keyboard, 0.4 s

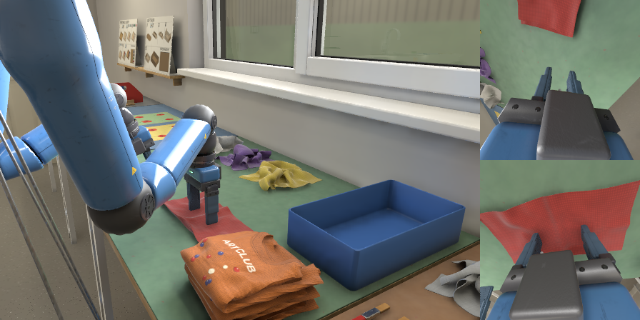R -90 412 839, 1 100 0, 54 0 -84, 80. L -249 362 966, 29 94 18, -79 34 -51, 33. Base. Camera 1209, 0 32 95, 100 0 0

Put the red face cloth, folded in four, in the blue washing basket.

R> f5
